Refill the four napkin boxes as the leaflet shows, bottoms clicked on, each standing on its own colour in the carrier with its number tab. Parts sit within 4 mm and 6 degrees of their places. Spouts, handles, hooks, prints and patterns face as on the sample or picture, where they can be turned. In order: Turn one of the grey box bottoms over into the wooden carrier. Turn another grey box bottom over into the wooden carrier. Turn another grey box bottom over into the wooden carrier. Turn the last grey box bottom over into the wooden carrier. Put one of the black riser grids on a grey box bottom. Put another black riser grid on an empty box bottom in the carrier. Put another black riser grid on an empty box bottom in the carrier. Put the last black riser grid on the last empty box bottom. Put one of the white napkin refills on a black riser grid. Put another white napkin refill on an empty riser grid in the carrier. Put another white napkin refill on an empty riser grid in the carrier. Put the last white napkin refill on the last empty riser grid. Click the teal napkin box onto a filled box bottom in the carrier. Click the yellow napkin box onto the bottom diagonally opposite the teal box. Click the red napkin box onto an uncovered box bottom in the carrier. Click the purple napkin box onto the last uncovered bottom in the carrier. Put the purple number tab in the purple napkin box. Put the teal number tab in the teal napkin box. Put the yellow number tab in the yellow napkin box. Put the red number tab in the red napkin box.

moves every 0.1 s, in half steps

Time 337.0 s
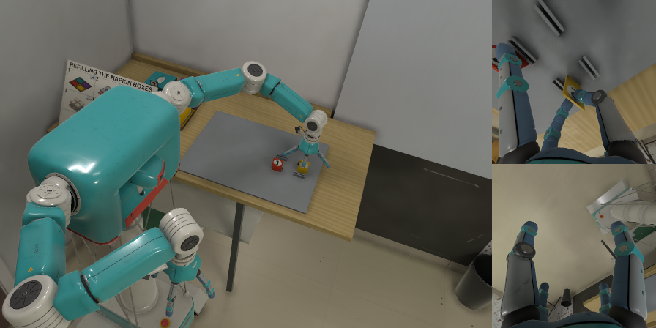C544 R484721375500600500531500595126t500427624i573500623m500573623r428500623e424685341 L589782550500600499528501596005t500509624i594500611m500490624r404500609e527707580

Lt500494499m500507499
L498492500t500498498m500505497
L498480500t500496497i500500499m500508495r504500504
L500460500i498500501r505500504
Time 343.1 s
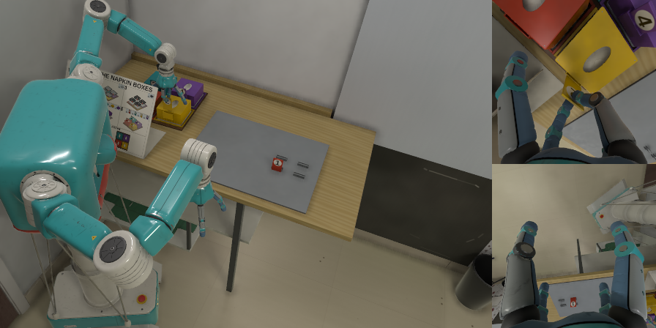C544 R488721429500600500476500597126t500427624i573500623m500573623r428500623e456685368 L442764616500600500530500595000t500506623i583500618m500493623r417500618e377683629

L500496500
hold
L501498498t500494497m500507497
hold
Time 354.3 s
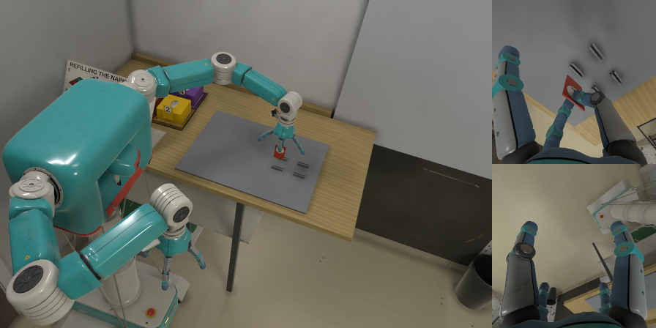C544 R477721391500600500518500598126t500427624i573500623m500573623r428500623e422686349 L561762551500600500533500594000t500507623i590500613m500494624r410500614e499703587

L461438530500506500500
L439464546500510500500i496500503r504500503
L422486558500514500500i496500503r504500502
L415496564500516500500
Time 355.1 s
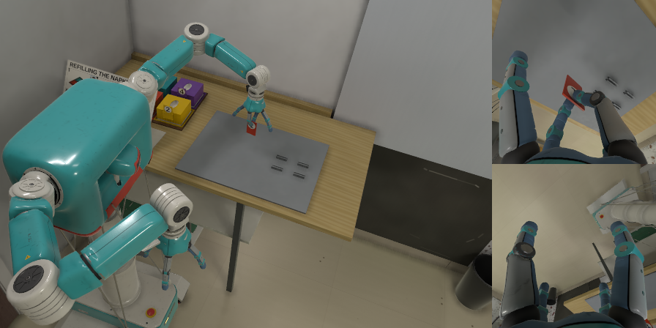C544 R477721391500600500517500598126t500427624i573500623m500573623r428500623e422686349 L530754575501600500550500586000t500507623i583500618m500494624r417500618e470689614

L413498563500516502500
L413498563500516502500
L415498564500514502500
L415498564500514500500e407458507
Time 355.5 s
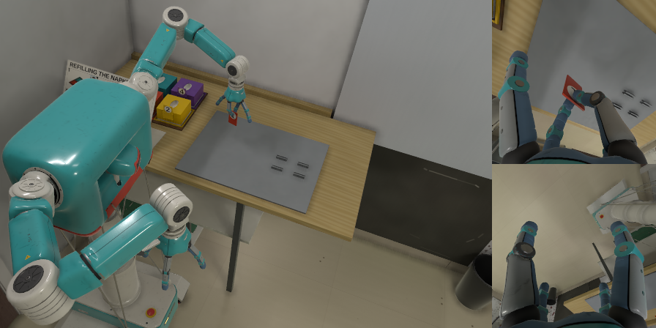C544 R477721391500600500517500598126t500427624i573500623m500573623r428500623e422686349 L511754589500600500560500580000t500507623i583500618m500494624r417500618e449678620

L413498563500516500500
L417498562500516500500
L422498558500514502500
L439498546500510502500
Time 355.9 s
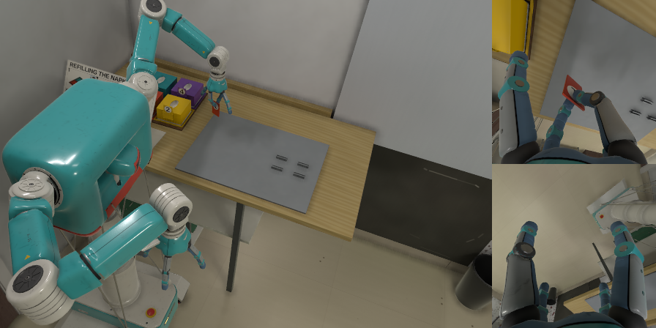C544 R477721391500600500517500598126t500427624i573500623m500573623r428500623e422686349 L493754602500600500569500572000t500507623i583500618m500494624r417500618e429670618

L459498530500506500500
L478498516502504500500
hold
hold
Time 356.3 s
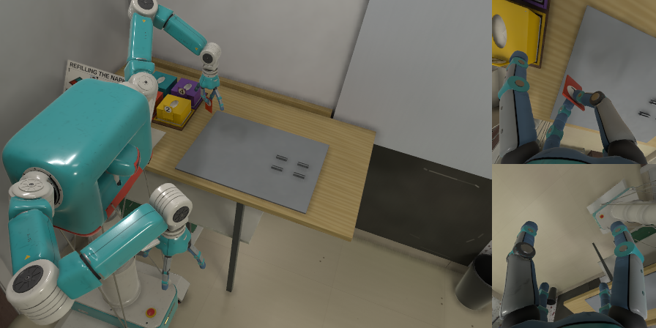C544 R477721391500600500517500598126t500427624i573500623m500573623r428500623e422686349 L487754606500600500571500570000t500507623i583500618m500494624r417500618e424668616

hold
hold
B503500500
B514500502
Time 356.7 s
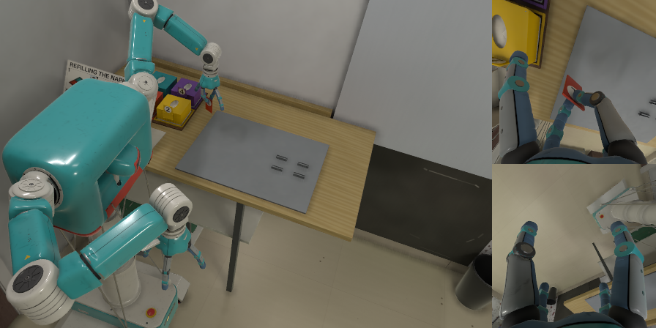C544 R477721391500600500517500598126t500427624i573500623m500573623r428500623e423686349 L487754606500600500571500570000t500507623i583500618m500494624r417500618e424668616

B528500504
B537500506
B538500509
B530501510
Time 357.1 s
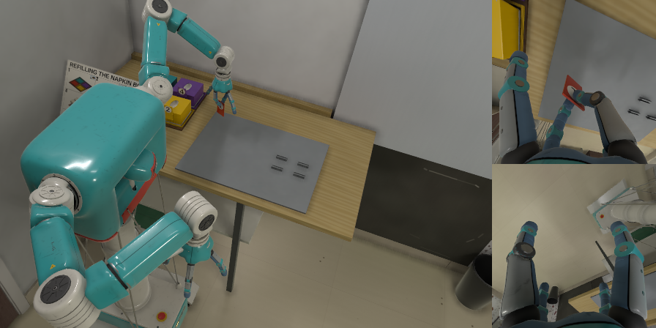C544 R493722387499600500517500599126t500427624i573500623m500573623r428500623e437686344 L502755602499600501571500570000t500507623i583500618m500494624r417500618e437668612

B515501507
B501501507
B492502517
L496498501 B485502533
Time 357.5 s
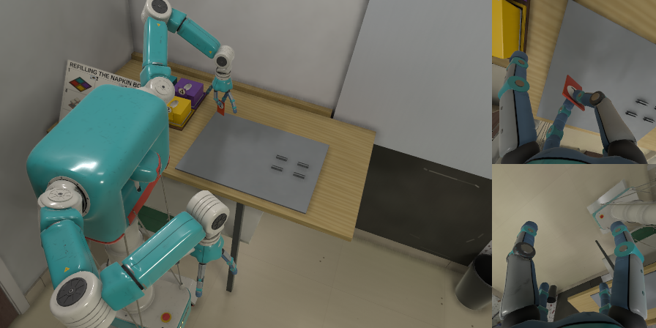C544 R496721389500600500514500599126t500427624i573500623m500573623r428500623e443685344 L498754604500600501569500573000t500507623i583500618m500494624r417500618e434668612

R500498502 B479502549
R499498504 L495498503 B474502562
B471503574
L498498501 B469504584
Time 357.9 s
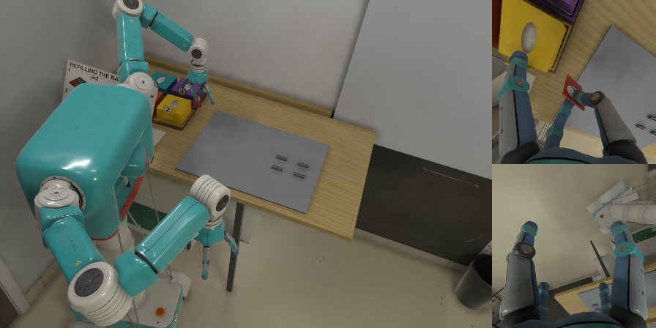C544 R497721401500600500501500600126t500427624i573500623m500573623r428500623e450686350 L470754615500600501559500581000t500507623i583500618m500494624r417500618e406668614

B468504592
L497498501 B469504596
R499496502 B473506591
R502498501 B478507583
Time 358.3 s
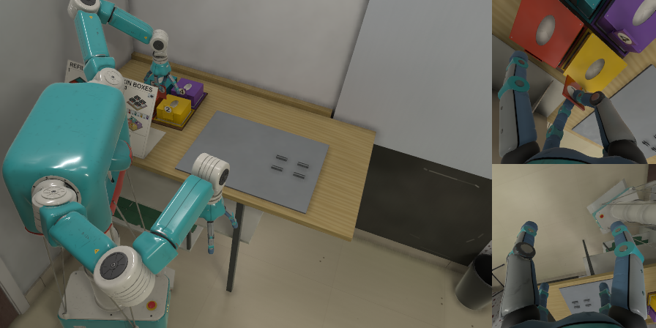C544 R496721419500600500483500598126t500427624i573500623m500573623r428500623e460686360 L431754624500600501543500590000t500507623i583500618m500494624r417500618e369667611

L504498500 B483507572
B490508554
R500498496 L502496497 B497509535
L506498499
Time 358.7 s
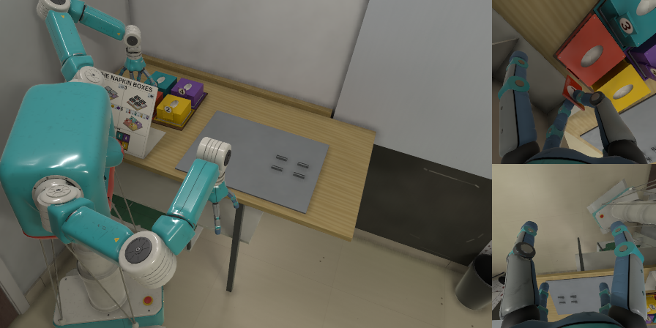C544 R498721432500600500470500595126t500427624i573500623m500573623r428500623e470686369 L407754628500600500531500595000t500507623i583500618m500494624r417500618e347667607

hold
R496498495 L501498498
hold
hold
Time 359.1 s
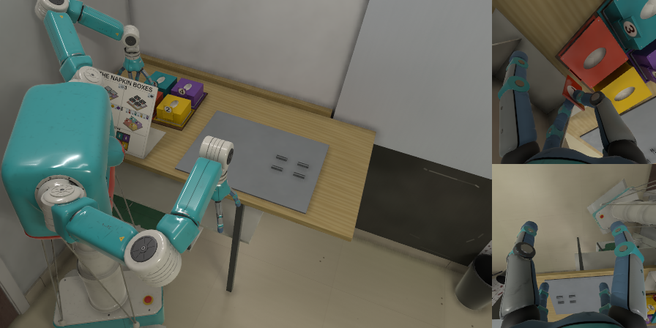C544 R499721433500600500469500595126t500427624i573500623m500573623r428500623e471686370 L406754628500600500530500595000t500507623i583500618m500494624r417500618e346668607

R502498501
hold
hold
hold
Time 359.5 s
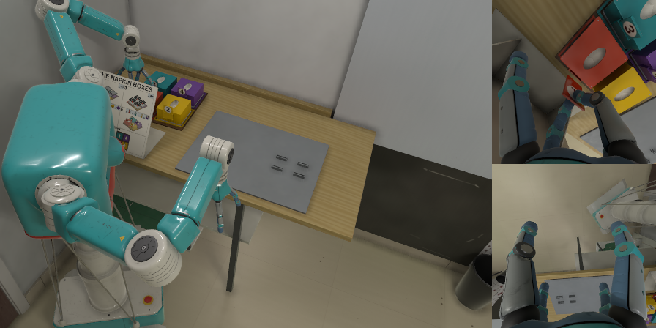C544 R499721433500600500469500595126t500427624i573500623m500573623r428500623e471686370 L407754628500600500530500595000t500507623i583500618m500494624r417500618e346668607

L503500499 B500500500
L507504497499500502500
L504506498
L506512499
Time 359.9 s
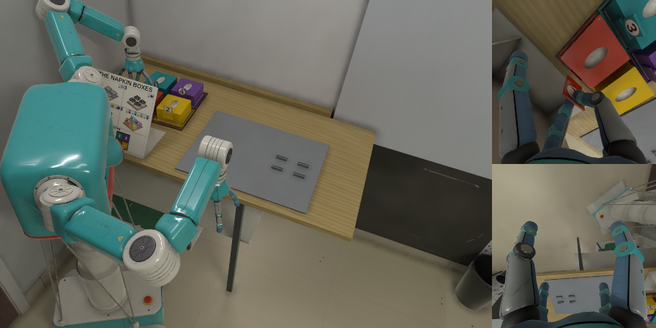C544 R498721433500600500469500595126t500427624i573500623m500573623r428500623e470686370 L407756627499600500530500595000t500507623i583500618m500494624r417500618e347668608

L504524498
L499534497
L498530499
L500520500
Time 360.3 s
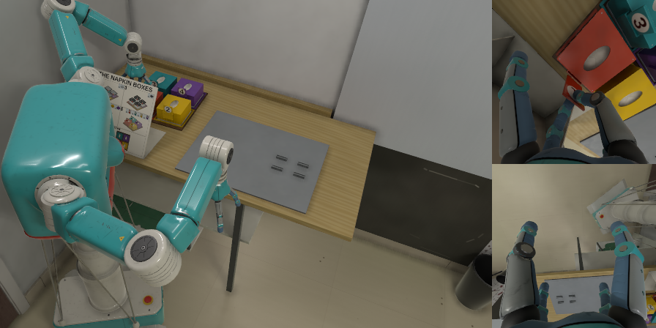C544 R499721433500600500469500595126t500427624i573500623m500573623r428500623e471686370 L408762627499600500530501595000t500507623i583500618m500494624r417500618e350669610

L498508499
L498500499
hold
hold
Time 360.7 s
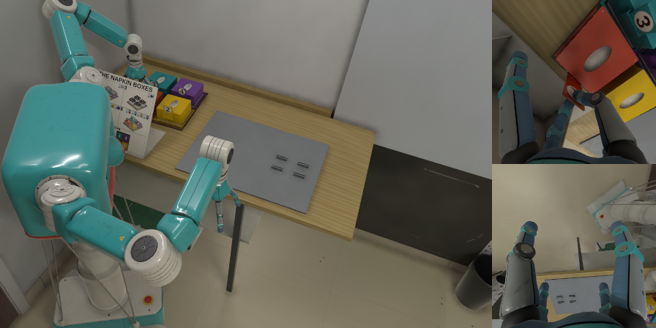C544 R499721433500600500469500595126t500427624i573500623m500573623r428500623e471686370 L408763627499600500530500595000t500507623i583500618m500494624r417500618e351670611

hold
hold
L498504499497502501500
L498512499
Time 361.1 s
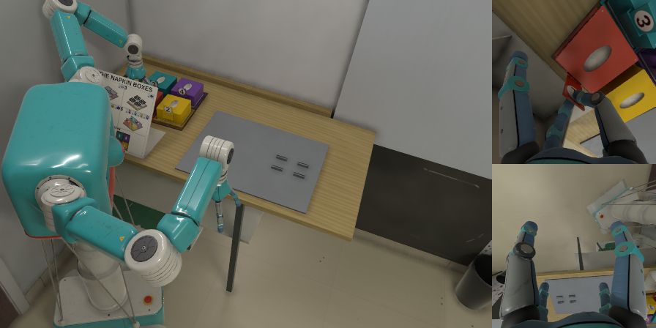C544 R499721433500600500469500595126t500427624i573500623m500573623r428500623e471686370 L408764627499600499531501595000t500507623i583500618m500494624r417500618e351670611

L498514499
L500514500
L500510500
L501508503
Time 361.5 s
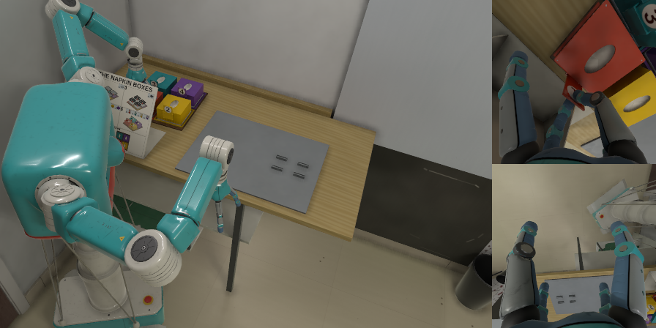C544 R499721433500600500469500595126t500427624i573500623m500573623r428500623e471686370 L408767627498600499531502595000t500507623i583500618m500494624r417500618e353671613

L499510502
L497514501
L498520499
L498524499
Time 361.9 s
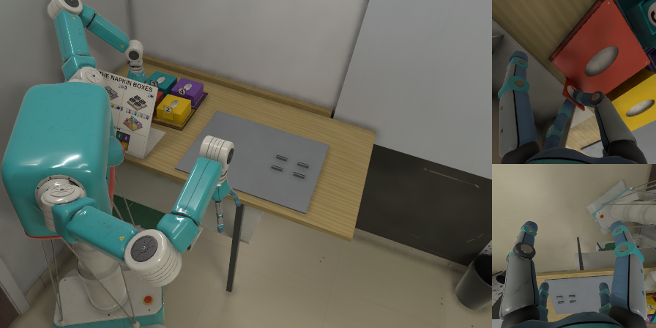C544 R499721433500600500469500595126t500427624i573500623m500573623r428500623e471686370 L408771627499600499531502595000t500507623i583500618m500494624r417500618e355672614

L498522499
L500514500
L498506499
hold
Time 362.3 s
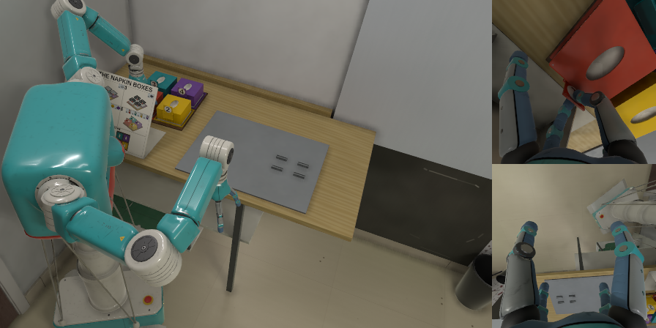C544 R499721433500600500469500595126t500427624i573500623m500573623r428500623e471686370 L408775627498600499531502595000t500507623i583500618m500494624r417500618e357673616

hold
hold
hold
Lt500497499m500505498
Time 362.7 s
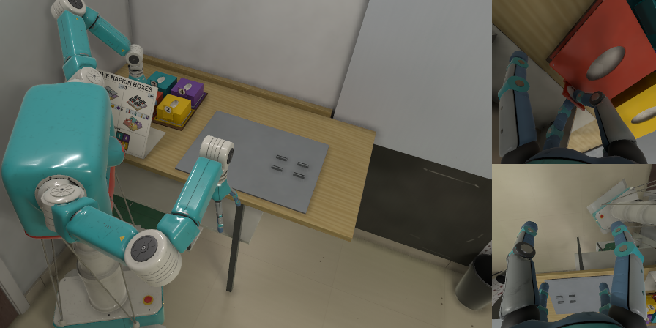C544 R499721433500600500469500595126t500427624i573500623m500573623r428500623e471686370 L408775627498600499531502595000t500507623i583500618m500494624r417500618e357673616

Lt500499500m500501500
Lt500501500m500499500
L500498500t500503499m500497499
Lt500504499m500496499
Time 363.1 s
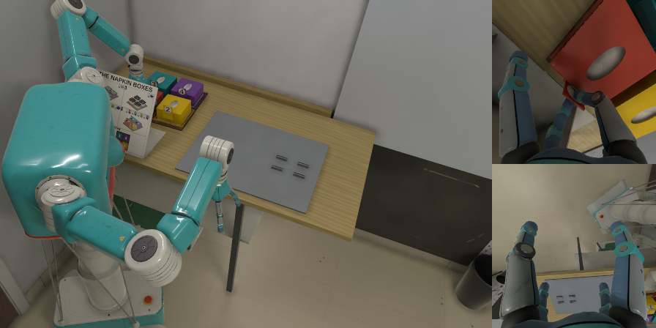C544 R499721433500600500469500595126t500427624i573500623m500573623r428500623e471686370 L408775627499600499531502595003t500509624i583500618m500493624r417500618e357673616

Lt500508499i504500498m500491499r496500498
Lt500508500i508500495m500490500r493500495
Li509500493r492500495
Lt500502500i507500494r492500495
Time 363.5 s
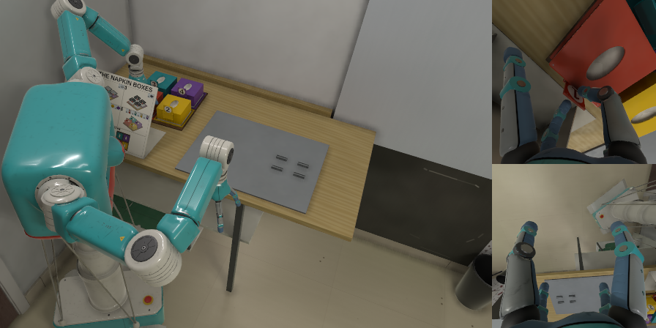C544 R499721433500600500469500595126t500427624i573500623m500573623r428500623e471686370 L408775627499600499531502595020t500517623i590500614m500484623r412500614e357673616

Li506500495
Li507500494r495500496
Li506500495
L498494499i502500498
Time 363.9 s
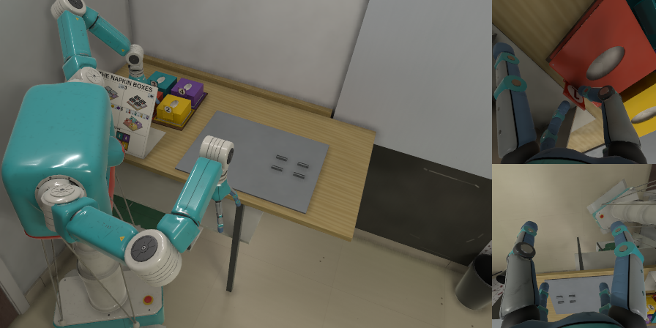C544 R499721433500600500469500595126t500427624i573500623m500573623r428500623e471686370 L408775627499600499531502595022t500518623i596500609m500482624r405500610e357673616

L498488499
L500478500
L500468500
L497466501
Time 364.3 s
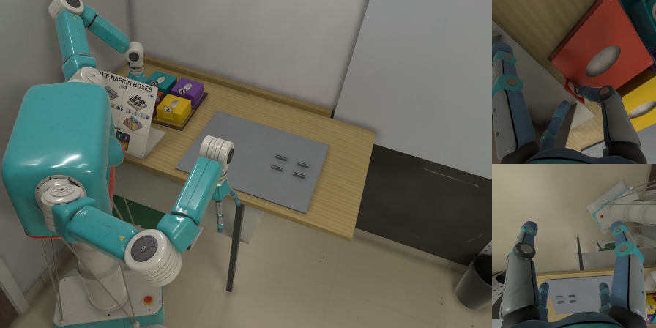C544 R499721433500600500469500595126t500427624i573500623m500573623r428500623e471686370 L408771627499600499531502595023t500518623i596500609m500482624r405500609e355671614

L497470501
L500480500e489502495
hold
hold
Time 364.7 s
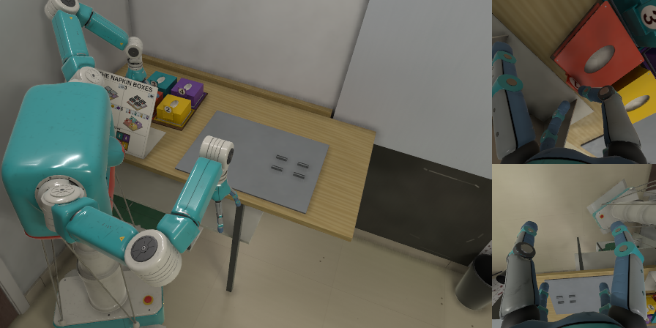C544 R499721433500600500469500595126t500427624i573500623m500573623r428500623e471686370 L408767627499600499531502595023t500518623i596500609m500482624r405500609e352671612

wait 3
L500498500
hold
hold
L507486504500504500500t500504500m500496499
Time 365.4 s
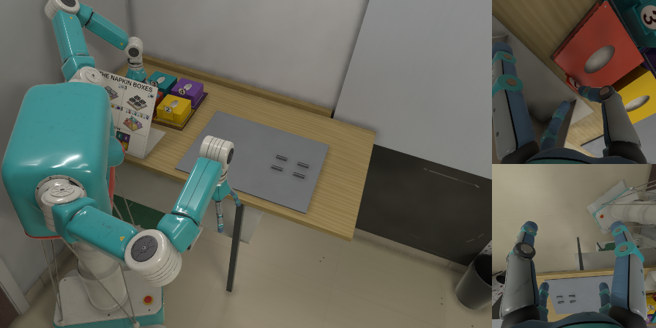C544 R499721433500600500469500595126t500427624i573500623m500573623r428500623e471686370 L408767627499600499531502595023t500518623i596500609m500482624r405500609e352671612

L515472513501510498500t500513500m500488499
L527454521501518498500t500520500m500480500
L539442524501526498500t500525500m500474500
L544446517501530498500t500526500m500472500
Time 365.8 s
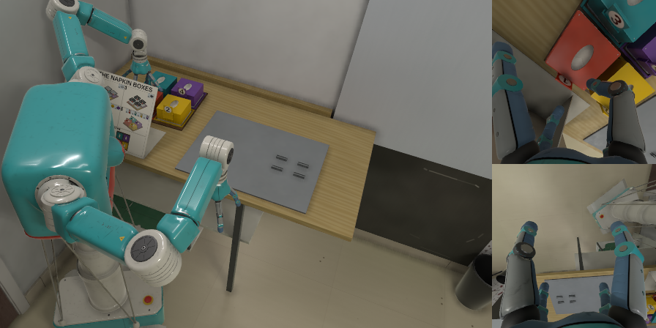C544 R499721433500600500469500595126t500427624i573500623m500573623r428500623e471686370 L414758631499600500543501590059t500537623i596500609m500465623r405500609e353671613

L546456507501534498500t500525500m500471500
L546470497500534500500t500527500m500472500
L544478491500534500500t500517500m500480499
L546482490500536500500t500509500
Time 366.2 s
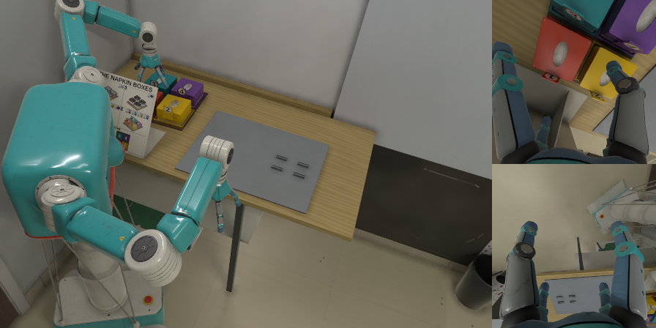C544 R499721433500600500469500595126t500427624i573500623m500573623r428500623e471686370 L424751631500600500565500576125t500569624i596500609m500431624r405500609e358674617

L545482487500536500500t500504499
L545482487501534498500
L545482487499534497500t500501499
L545482487498534499500
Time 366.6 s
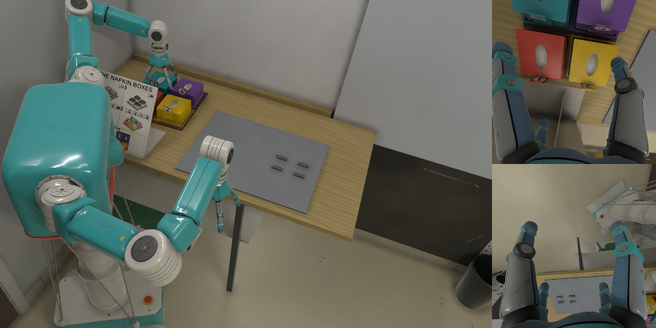C544 R499721433500600500469500595126t500427624i573500623m500573623r428500623e471686370 L435747628500600500583500556126t500573623i596500609m500428623r405500609e365677620

L544482489500534500500
L544482489500534500500
L545482487500534500500
L544482489500536500500
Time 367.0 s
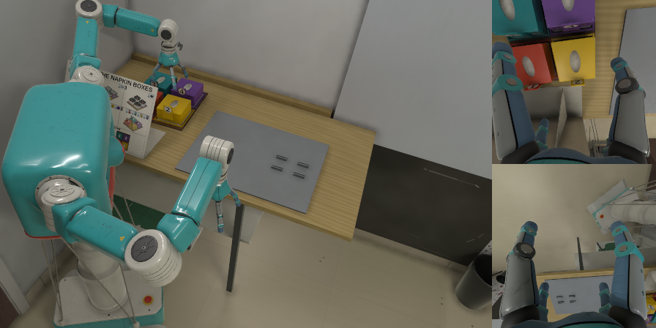C544 R499721433500600500469500595126t500427624i573500623m500573623r428500623e471686370 L445744626500600500595500532126t500573623i596500609m500428623r405500609e373681624

L544480489500536500500
L545480487500534500500
L545482487501534498500
L542484487501532498500
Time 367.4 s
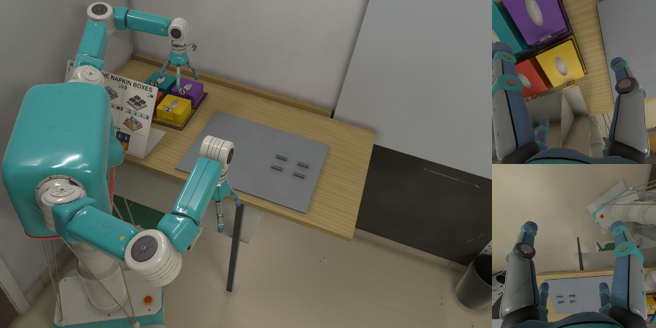C544 R499721433500600500469500595126t500427624i573500623m500573623r428500623e471686370 L455740623500600500600500505126t500573623i596500609m500428623r405500609e383685626

L538484490500530500500
L527486492500524500500
L518490495500516500500e520500499
L507494497e508496498
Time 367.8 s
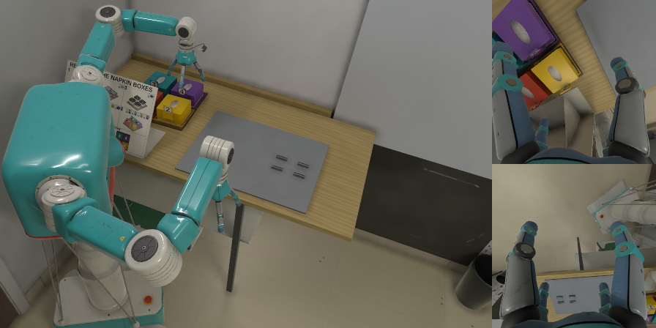C544 R499721433500600500469500595126t500427624i573500623m500573623r428500623e471686370 L462738621500600500599500487126t500573623i596500609m500428623r405500609e390687626

L501496498
hold
hold
hold
